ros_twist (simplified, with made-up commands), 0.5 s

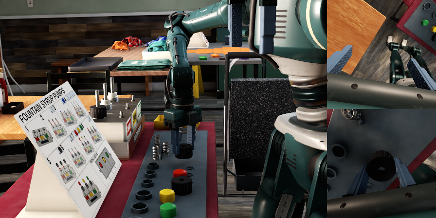R 265 -235 49, 1 0 -100, -90 -44 -1, 49. L 321 340 409, 0 0 -100, 0 -100 0, 110. Base. Camera 679 1116 499, -25 -94 -23, -96 26 -3

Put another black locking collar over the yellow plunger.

right_twist: {linear: {x: 0.035, y: -0.066, z: 0.085}, angular: {x: -0.01, y: 0.00, z: 0.70}}
right_gripper: {position: 0.039}
left_twist: {linear: {x: 0.000, y: 0.000, z: 0.000}, angular: {x: 0.00, y: 0.00, z: 0.00}}
left_gripper: {position: 0.110}
cmd_vel: {linear: {x: 0.000, y: 0.000}, angular: {z: 0.000}}
